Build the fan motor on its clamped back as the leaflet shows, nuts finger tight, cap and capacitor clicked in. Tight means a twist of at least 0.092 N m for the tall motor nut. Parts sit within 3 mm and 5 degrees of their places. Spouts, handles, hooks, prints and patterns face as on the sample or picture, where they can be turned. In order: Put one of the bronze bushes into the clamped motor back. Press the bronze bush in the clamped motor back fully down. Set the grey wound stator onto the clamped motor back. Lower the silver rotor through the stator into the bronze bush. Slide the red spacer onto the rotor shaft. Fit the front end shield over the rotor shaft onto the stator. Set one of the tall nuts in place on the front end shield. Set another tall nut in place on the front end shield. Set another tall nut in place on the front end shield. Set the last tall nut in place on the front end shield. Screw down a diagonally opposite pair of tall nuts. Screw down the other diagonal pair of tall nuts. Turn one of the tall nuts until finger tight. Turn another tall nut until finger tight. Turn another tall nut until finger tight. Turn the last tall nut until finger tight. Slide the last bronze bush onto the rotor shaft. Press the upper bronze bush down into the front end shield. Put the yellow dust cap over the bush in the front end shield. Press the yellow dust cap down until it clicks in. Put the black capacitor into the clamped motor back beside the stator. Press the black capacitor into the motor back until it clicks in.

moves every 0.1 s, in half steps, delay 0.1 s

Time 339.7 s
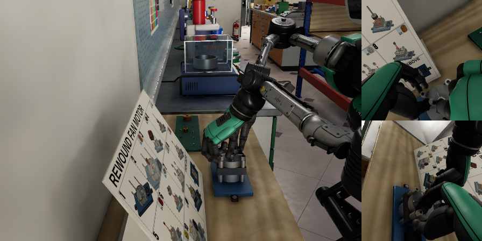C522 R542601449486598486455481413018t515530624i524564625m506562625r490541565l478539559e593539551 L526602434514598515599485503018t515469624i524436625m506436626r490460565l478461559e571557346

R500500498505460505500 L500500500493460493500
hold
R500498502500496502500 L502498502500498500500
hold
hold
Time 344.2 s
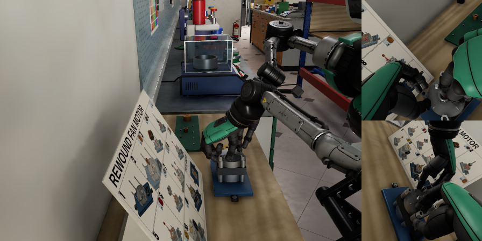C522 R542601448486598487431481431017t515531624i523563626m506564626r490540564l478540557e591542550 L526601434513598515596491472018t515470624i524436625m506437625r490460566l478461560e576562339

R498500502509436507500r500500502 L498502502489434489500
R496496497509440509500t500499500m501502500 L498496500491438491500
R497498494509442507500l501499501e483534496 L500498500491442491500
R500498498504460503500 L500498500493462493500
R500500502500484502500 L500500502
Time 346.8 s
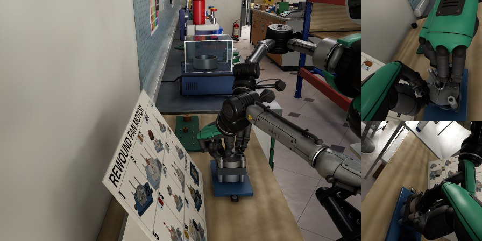C522 R541600448485598486482483403018t514530624i523563626m507564625r490540566l479539559e591545551 L526602434514598514559503419002t517462623i523447625m506441625r490460563l479461556e578566336

L496498499516604516500
L496498501516592514500r500499497l500499498e460512566
L496498502511554507500
hold
Lt497491497i499504499m500507497r500499498l500499498
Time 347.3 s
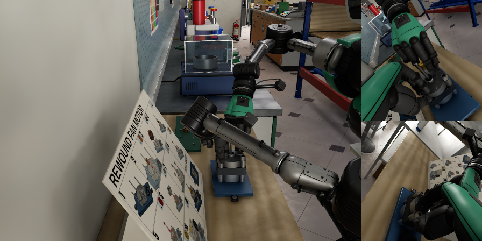C522 R541600448485598486482483403018t514530624i523563626m507564625r490540566l479539559e591544551 L526602433515598516477519404001t517461623i523447624m506442625r490460559l479460553e571572349

hold
Rt501501500m500499500 Lt498494498i499502499m500504498r500499499l500500499
Lt500499500i500500499m500501500r500500501l500501501
Lt500501500i500499500m500499500r500501501
Lt500501500i500498500m500498500r500501501
L498498502t499502500i500498500m500498500
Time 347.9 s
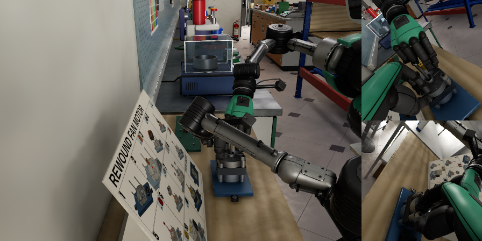C522 R542600448485598486482483403017t515531624i523563626m507563625r490540566l479539559e591544551 L526602433515598516474519405003t518463624i524446625m506441626r490459557l478460552e571572349

Lt499502500i500497500m500497500
Lt499503500i500496500m500497500
Lt499503500m500499500
Lt499503499
Lt500501500
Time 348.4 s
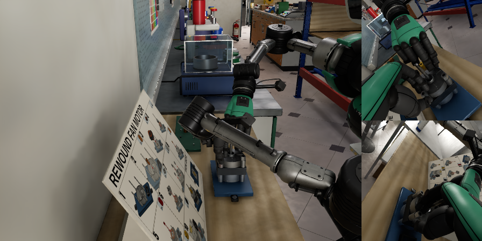C522 R541600448485598486482483403017t515531624i523563626m507563625r490540566l479539559e591544551 L526602434515598516474519405011t517466624i524442625m506438625r490460558l478460552e570572349

Lt500499500i500501500
hold
R500494500 L502494498
R500482500 L501482496
R501470504 L504470487498494500500
R502460514 L514466466496482502500t500501500i500497500r500500502l501500502
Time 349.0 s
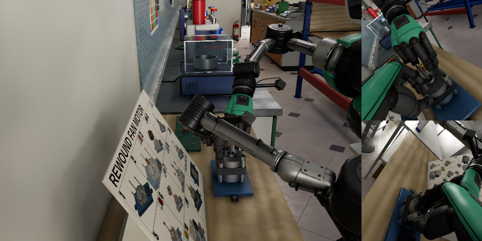C522 R541599448485598486482483403017t515531624i523563626m507563625r490540566l479539559e591544551 L526600433515598516474519405011t517466624i524442625m506438625r490460558l478460552e570571349

R503448522 L521466445497474504500t499502500i500496500m500499500r500500504l500500503
R503440526 L527464430495468505500r500501504
R503446524 L529460424494464503500r500502503e564472419
R500470514 L529460424494464503500t499501501i500499501r500500502l500500502
L529462424494464503500r500500502
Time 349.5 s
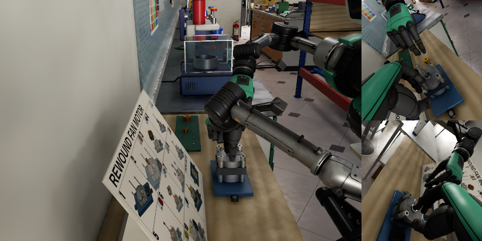C522 R542586454485598486482483403017t515531624i523563626m507563625r490540566l479539559e596543554 L531591418508599514498515401015t516468624i524438625m506437625r491461562l478460555e582566332

L527462424494464503500t499501500
L527462424494464501500r499499503l501501503
L527462426492466501500
L527460426492466501500
L527460426492464499500
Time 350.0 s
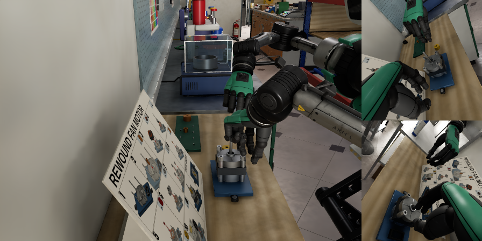C522 R542585454485598486482483403017t515531624i523563626m507563625r490540566l479539559e596543554 L537581397501599510531509405016t515469624i524438626m506437625r490460565l479461559e602560317

L527462424492464499500
L527462424492464499500
L527462428494466499500
L524464432494468499500
L518472447494474499500
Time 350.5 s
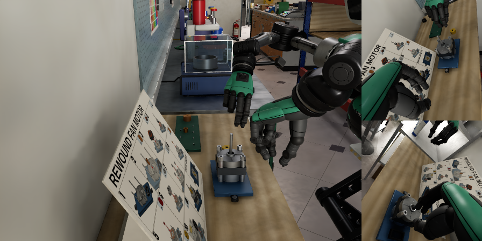C522 R542585454485598486482483403017t515531624i523563626m507563625r490540566l479539559e596543554 L544571379499600504558504419017t515469624i524438626m506437625r490460566l479461559e622554311

L509486473
L503496492
hold
L500500500500500500500
R502498500t499499500i500501500
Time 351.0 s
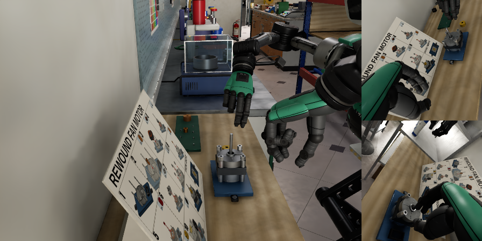C522 R541585454485598486482483403017t515531624i523563626m507563625r490540566l479539559e596543554 L547566369499600501569501428017t515469624i524438626m506437625r490460566l479461559e627553311

Rt500492502i500510502m499494495
Rt500481503i498525503m498482480
Rt500467501i495534500m499479461
Rt500465497i494531496m499488459
hold
